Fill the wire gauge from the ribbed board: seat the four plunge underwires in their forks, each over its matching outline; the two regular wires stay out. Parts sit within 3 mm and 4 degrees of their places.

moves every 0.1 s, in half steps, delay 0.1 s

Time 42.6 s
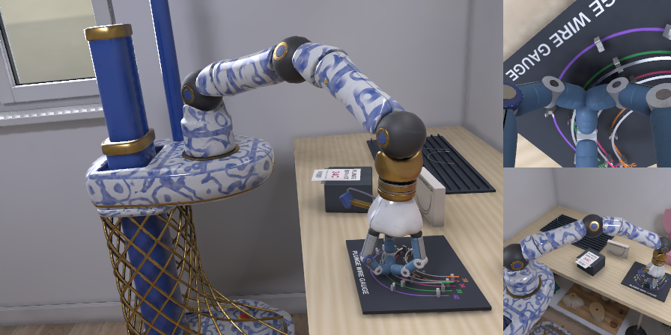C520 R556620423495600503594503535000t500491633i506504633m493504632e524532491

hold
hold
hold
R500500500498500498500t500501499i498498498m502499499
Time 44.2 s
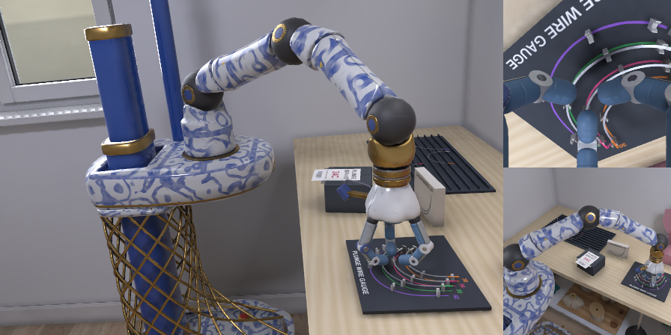C520 R557613425503600496594499534021t500482633i516509632m484510633e524523495

R526440577477502481500
R531450589477502479500
R530460595481502476500
R530468597485502476500
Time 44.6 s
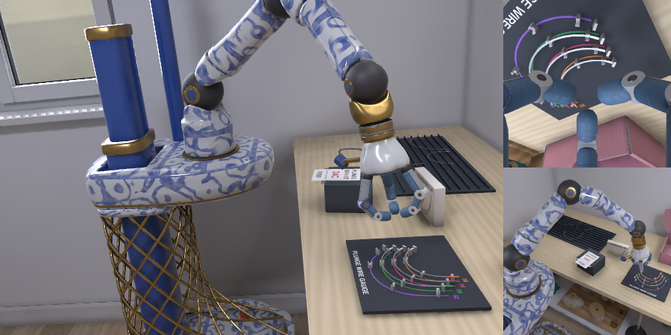C520 R563601439517597481594490534020t500482633i516509632m484509633e523500515

R532474597489502477500
R532478597493502477500
R535480598495502474500
R537482598497502476500
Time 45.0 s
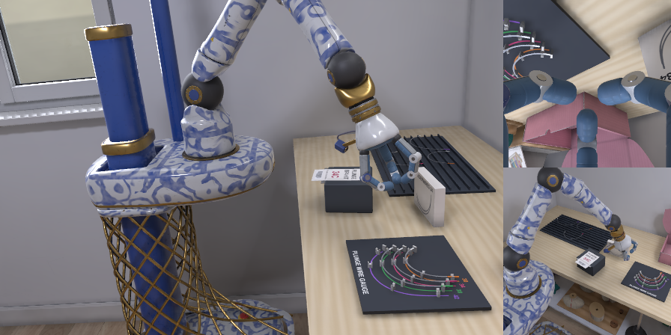C520 R571594463536589471591474533020t500482633i516509632m484509633e513485529

R536484596501500478500
R536486596508500481500
R534486594510500485500
R537490598513500488500
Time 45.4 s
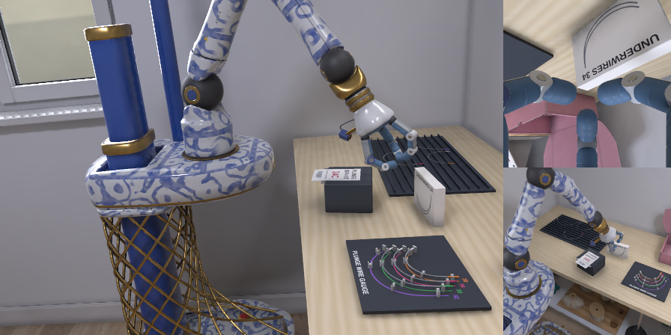C520 R578591482548583471587461531020t500482633i516509632m484509633e502478531

R537492598517500492500
R536494596517500494500
R536496596518500496500
R536498596518500496500
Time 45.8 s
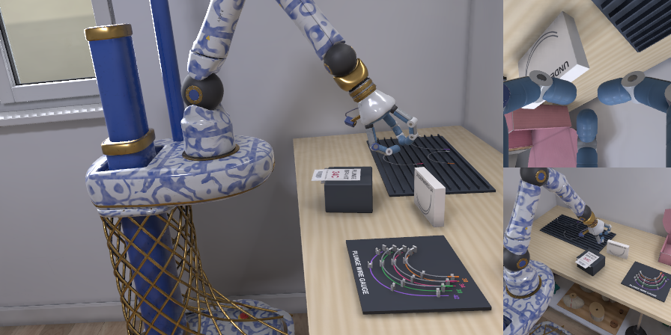C520 R586589504553582480584452526020t500482633i516509632m484509633e501477537

R537500598515500494500
R536500596516500496500
R538502596518500498500e520508546
R539504598516500500500e524512563
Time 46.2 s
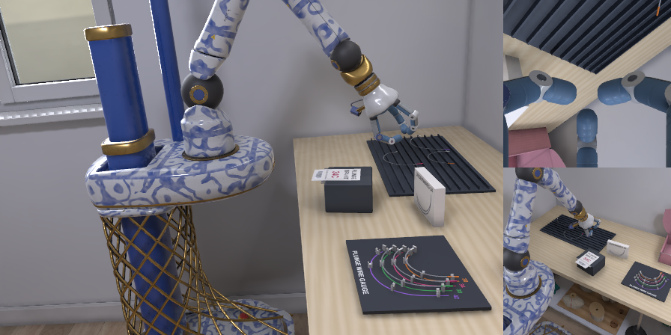C520 R595589528556582491582446519020t500482633i516509632m484509633e505478545

R536506594517500504500e526518579
R538506596515500510500e528528593
R538508596512502517500
R538512596511502521500
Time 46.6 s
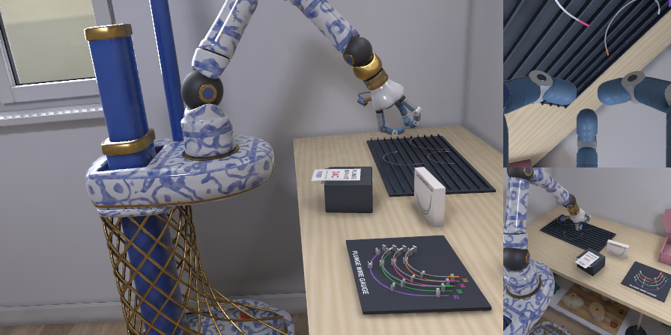C520 R602591547553585500584448513020t500482633i516509632m484509633e511482562

R536514596509504523500
R538518594507504525500
R540522594505504526500
R540526592502504528500
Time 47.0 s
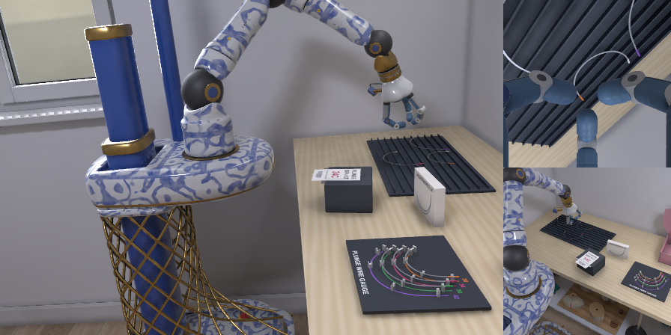C520 R609594569537593505592463508020t500482633i516509632m484509633e518494580

R540530592500504528500
R539538590498504531500
R538544582496504529500
R530542563497502523500
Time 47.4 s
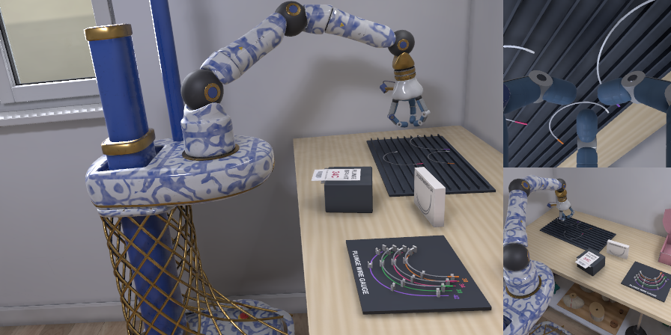C520 R617601589515599503599485505020t500482633i516509632m484509633e530515589

R517534540498502516500
R508518517
hold
hold
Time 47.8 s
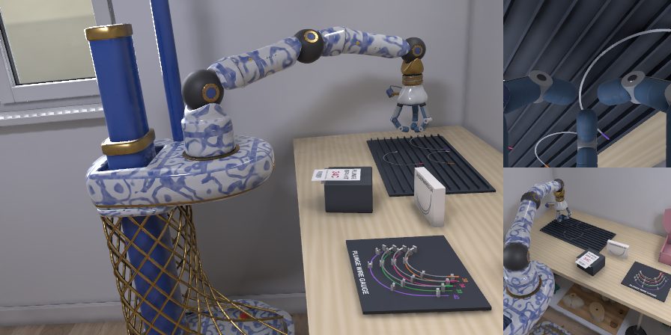C520 R620609599501600499600499504020t500482633i516509632m484509633e540534585

hold
hold
R506524499500494498500
R510548499501490496500
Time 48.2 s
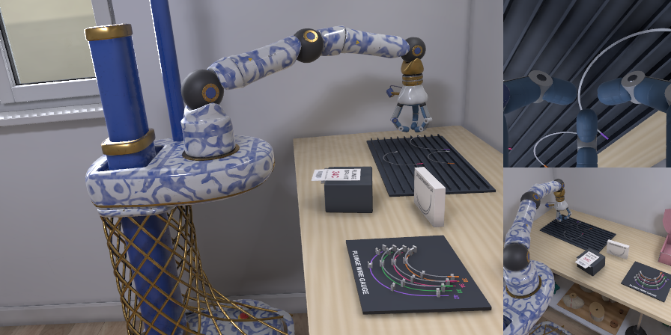C520 R621609599502600500600498505020t500482633i516509632m484509633e540534585

R508546499501492496500
R502530500
R500520500
R502514500
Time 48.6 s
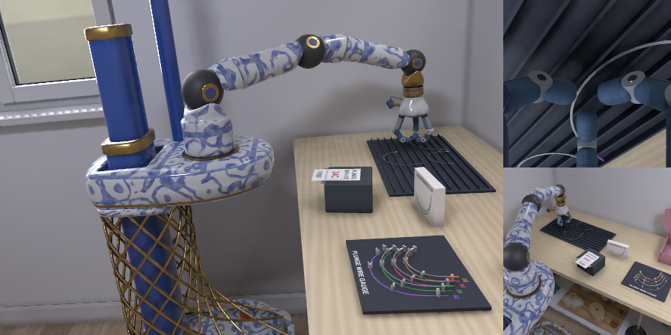C520 R622619599504600501599496510020t500482633i516509632m484509633e541538585

R502508502
R504504501
R504504500
R504502500
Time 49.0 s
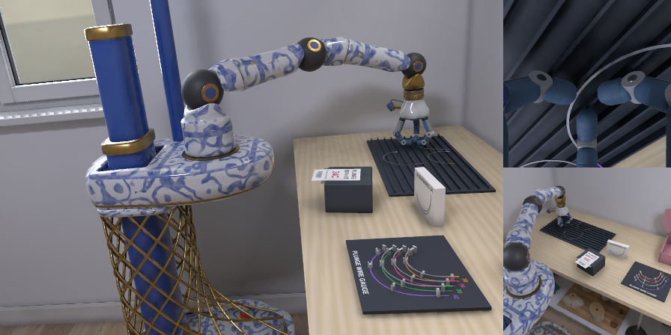C520 R623620599504600501599496510020t500482633i516509632m484509633e542540584

R502502500
hold
hold
R506500499t500504500i496497500m505497500
R512500500
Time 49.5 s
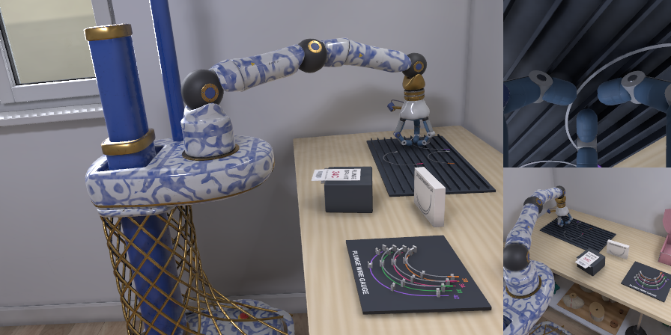C520 R623621599504600501599496510020t500482632i516509632m484509633e542541584

R512502500t500504500i496498500
R510500501t500504500i496498500m505498500
R506500499t500504500i496498500m504498500
Rt500504500i496498500m505498500
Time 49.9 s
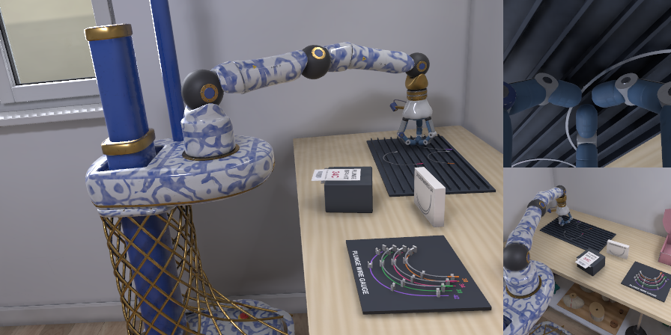C520 R625621599504600501599496510010t500487632i511506632m489506633e544546580

Rt500504501i496498501m505497500
Rt500499500i496498500
Ri496498500m501499500
Rt500503498i498499498m503498497
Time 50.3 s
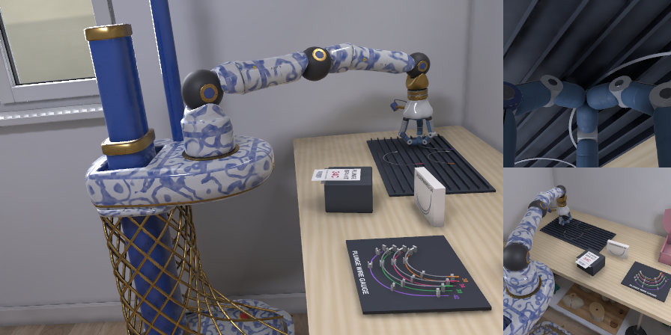C520 R625620599504600501599496510002t500489633i507504633m494504634e545547580

Ri498499498
Rm504498497
R500498500
R500494500
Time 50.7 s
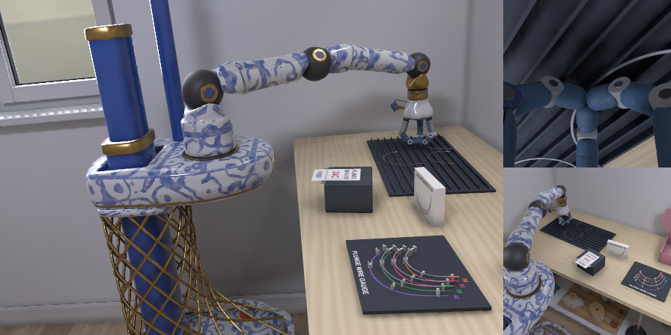C520 R625621599504600501599496510001t500490632i507504633m494504633e545547580

R500490500
R500486500
R500478500
R500470500
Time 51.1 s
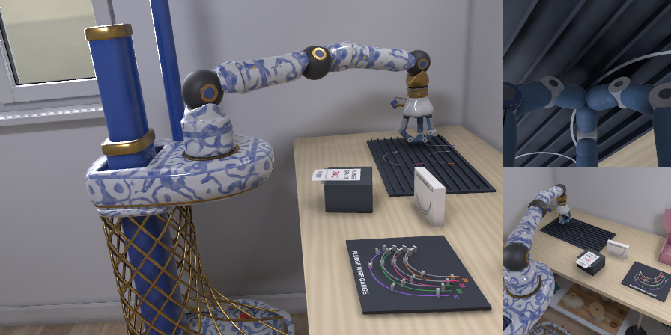C520 R625618599504600501599496510001t500490633i507504633m494503633e545546580

R500460500
R500454498
R500470498
R498490500
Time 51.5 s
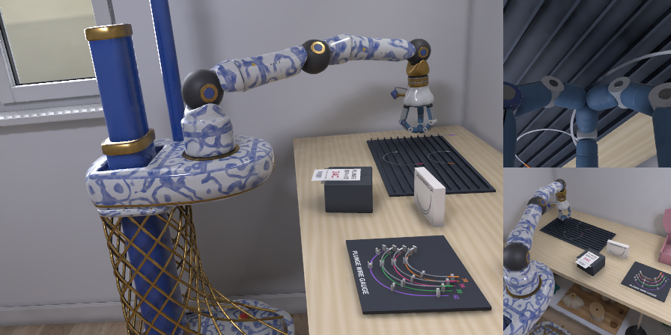C520 R626610599504600501599496510001t500490633i507504633m494503633e544542580

hold
hold
R495480489501500494500e476448531
R487460473504500485500
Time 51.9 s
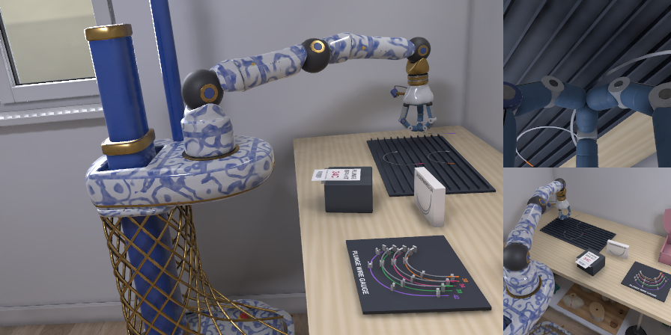C520 R625609599504600501599496510001t500490633i507504633m494503633e544541580

R474446455505498479500
R463444434505498475500
R458450419502498471500
R453458415500496472500
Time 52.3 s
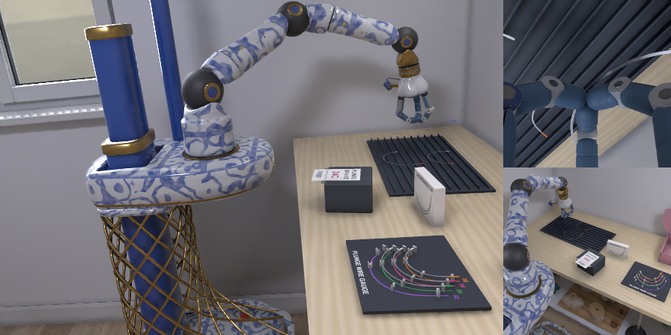C520 R621597587522597506597477510000t500490633i507504633m494503633e531515587

R453464411499496474500e441410467
R454470409497498476500e448424458
R454476409495498478500e453434447
R454480409493498479500e458440439
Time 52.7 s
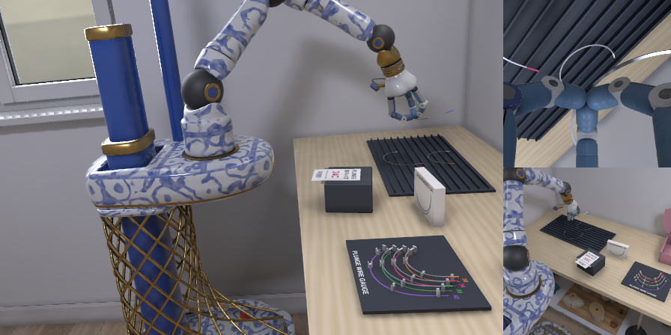C520 R613590570540591506591460512000t500490633i507504633m494503633e518493580

R456484407492500481500
R456486407490500483500
R456488409486498486500
R456488407485498490500
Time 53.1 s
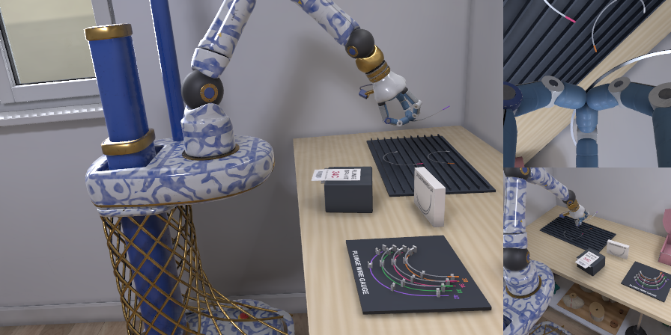C520 R604586549553584501583447515000t500490633i507504633m494503633e509481564

R458490407485500496500
R458494407486500502500
R458498407486500504500
R458500407486500504500e487496477
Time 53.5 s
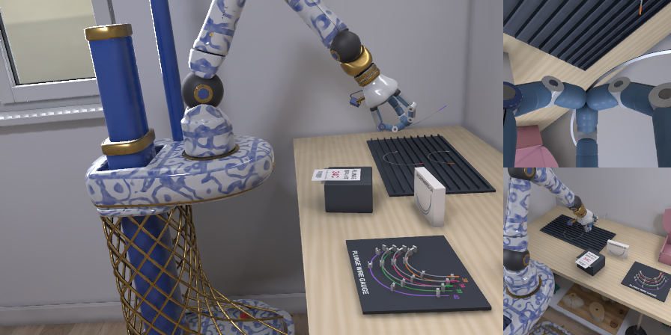C520 R594584528557582492581445521000t500490633i507504633m494503633e502476551

R458502407485500506500e492498481
R458502408485500506500e493498475
R458504407485502506500
R458508407485502506500
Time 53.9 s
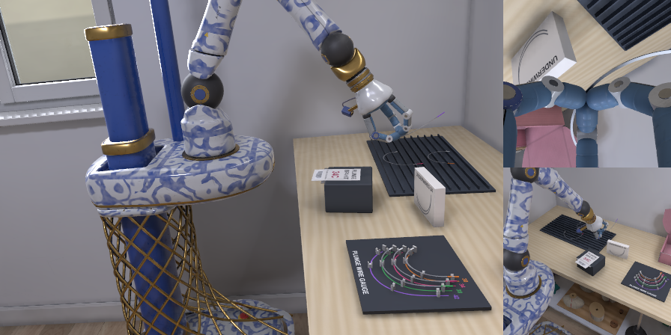C520 R585584507554582484583451527000t500490633i507504633m494503633e499475545

R460510406485502506500
R460510406487502506500
R458512407489500511500
R458514408492500517500
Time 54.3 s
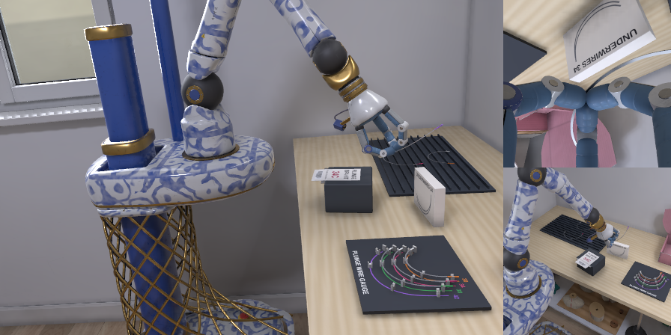C520 R575586483550582473585459532000t500490633i507504633m494503633e499476537

R460516408497500521500
R460518406499502522500e555532487
R460522406503502524500e558540477
R460526408507500523500e556546463
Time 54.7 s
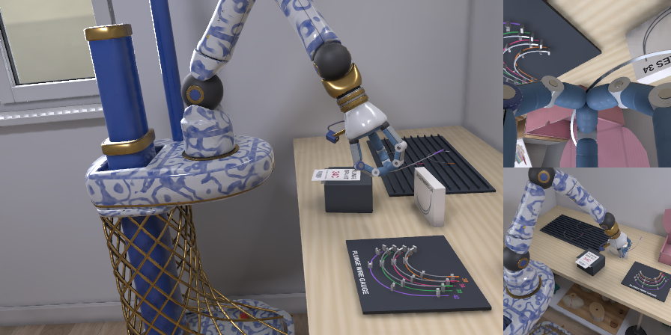C520 R566590463536589472591473533000t500490633i507504633m494503633e507480533

R458530407509500523500
R460532406511500525500
R464538410515498524500
R465544414519498522500
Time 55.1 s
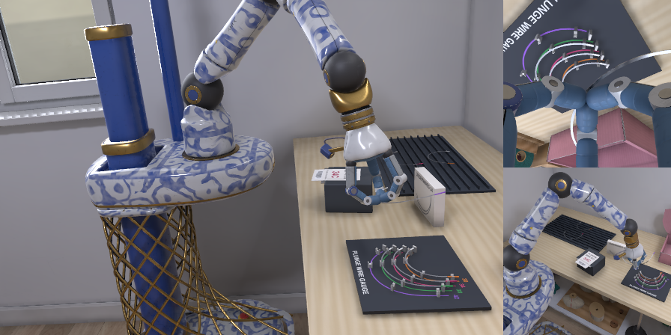C520 R558596445522595478594486532000t500490633i507504633m494503633e519492522

R465554418521500520500
R468562423523500519500
R476556440520498516500
R485544464513498510500
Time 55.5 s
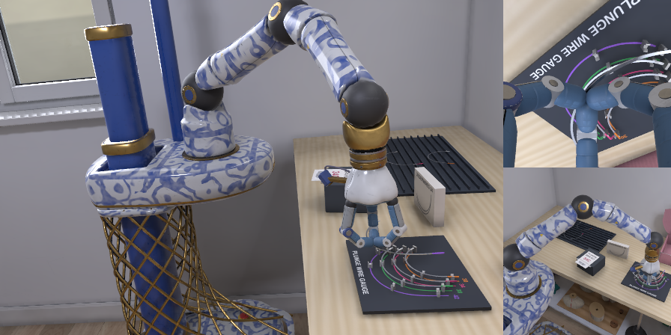C520 R549610426503600497595498532000t500490633i507504633m494503633e524513501

R494524483506500503500
R501508494502500500500
R502500500
hold
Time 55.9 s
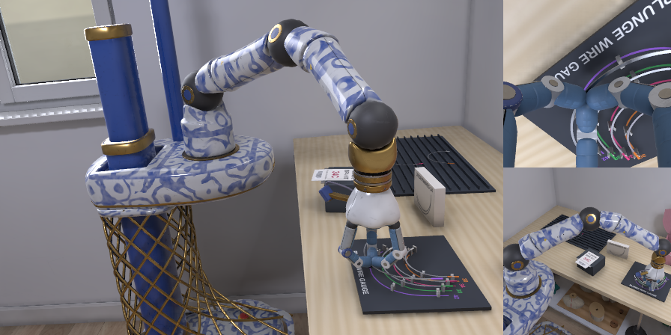C520 R548614422500600502595499532000t500490633i507504633m494503633e522524493

hold
R500498500
hold
R500498500
R500498500
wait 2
R510510497495502507500
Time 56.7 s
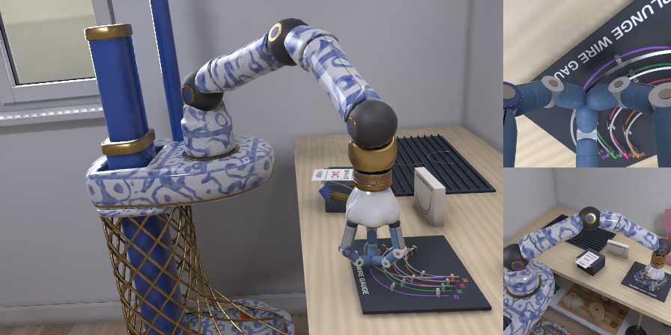C520 R548614422501600502595499532000t500490633i507504633m494503633e522523493

R518520496491504511500
R514520496
R504516498
R498512500
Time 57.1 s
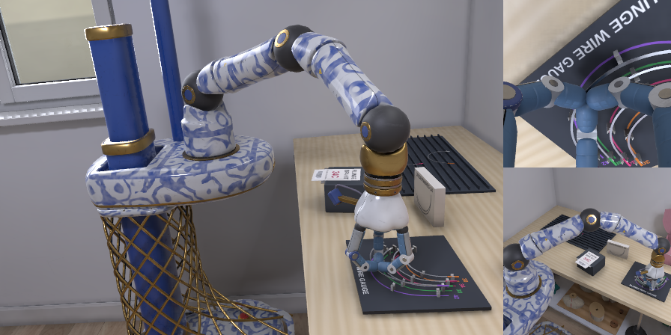C520 R550617422496600498595505531000t500490633i507504633m494503633e525527494

R500510500
R500508500
R500506500
hold
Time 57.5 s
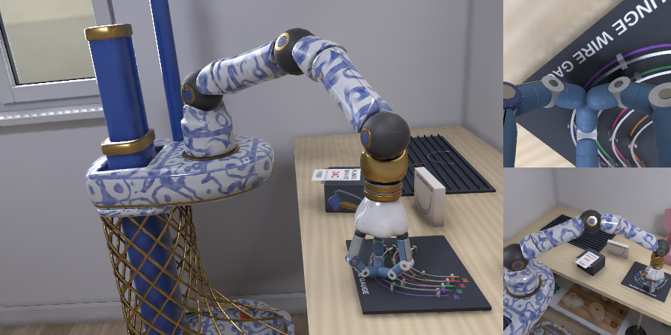C520 R550620422496600498595505531000t500490633i507504633m494503633e525528494

hold
R500500500
hold
hold
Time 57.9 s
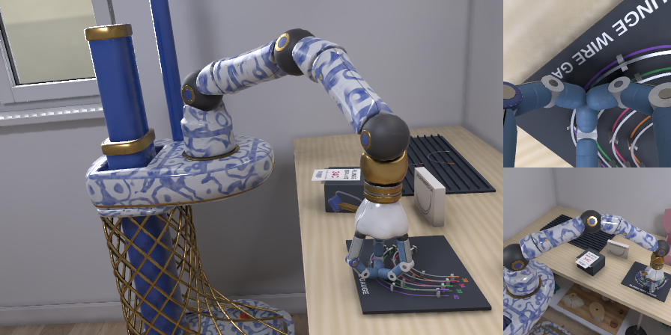C520 R550620422496600498595505531001t500490633i507504633m494503633e525529494

hold
R500502500502500498500t500501499i499499499m502499499
R500504500501500494500t500500499i499500500m501500500
R500502500501500494500t500499500i501501500m499501500
R500498500501500496500t500498500i502501500m498501500
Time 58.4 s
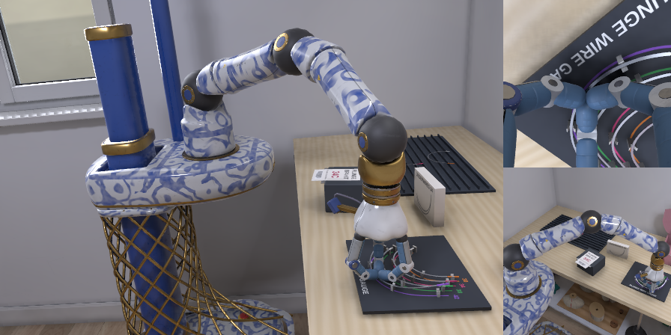C520 R550621422499600499595502531001t500490633i507504633m494503633e525528493

Rt500497500i502502499m498501499
R500496500t500497500i503502500m497502500
R500494502t500492500i507504500m491505500
R500492502t500488500i512506500m487507500
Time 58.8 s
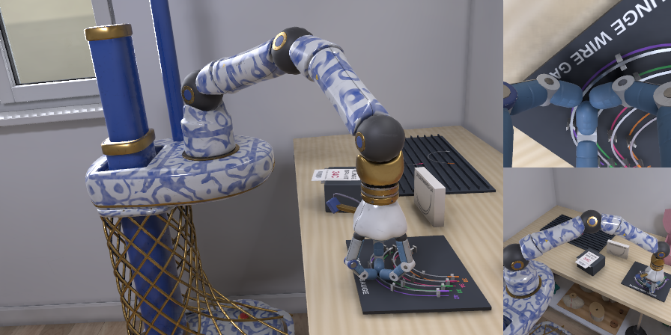C520 R550620422500600500595500531008t500487633i510506632m491505633e524528493

R500486500t500485501i513507500m486508499e505498505
R500480500t500491501
R501466506498500498500t500496500
R500450514493500495500
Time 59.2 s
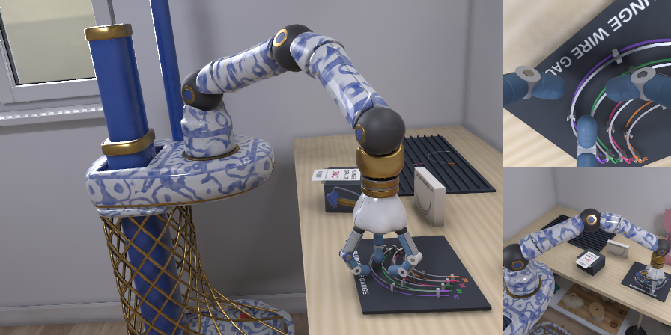C520 R551616422500600499595500531037t500472634i522513632m477513632e525527494

R500442528484500488500t500500499i501501500
R499442542476500485500
R496448551472500483500
R497456553472498483500
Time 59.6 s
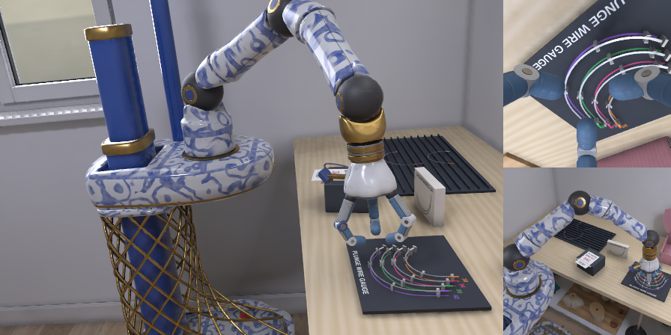C520 R551606427508599488595496531040t500472633i524514633m476514632e524509505

R496460561474498483500
R496460565476500483500e457424572
R495468557485500490500
R495480543494500497500
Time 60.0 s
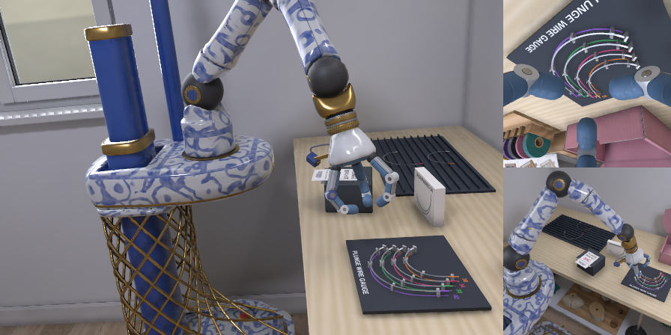C520 R550595441522591466594489533040t500472632i524514633m476514632e515490521

R497490523
R499496506500500500500
hold
hold
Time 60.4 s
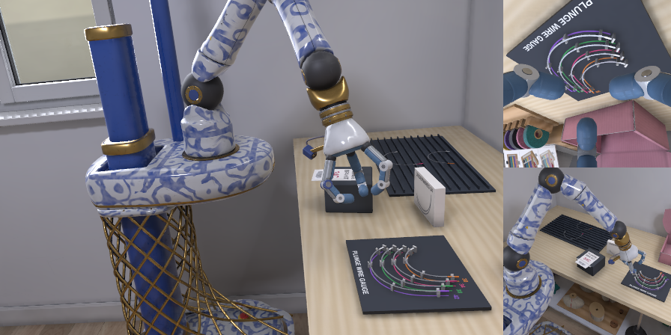C520 R549593445523591465594489533040t500472632i524514633m476514632e512485527

hold
hold
hold
hold
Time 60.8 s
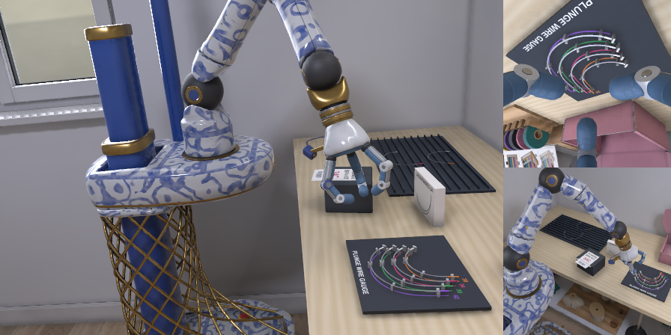C520 R549593445523591465594489533040t500472632i524514633m476514632e512485527

hold
hold
hold
hold
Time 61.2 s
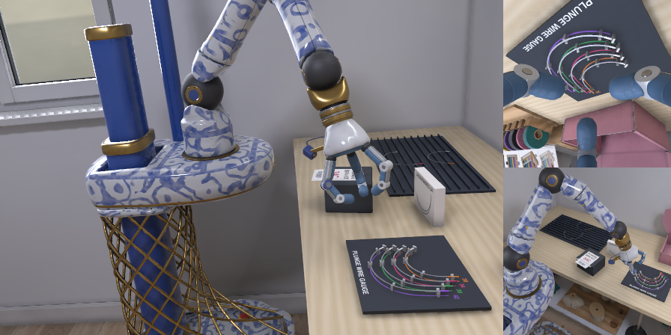C520 R549593445523591465594489533040t500472632i524514633m476514632e512485527

done
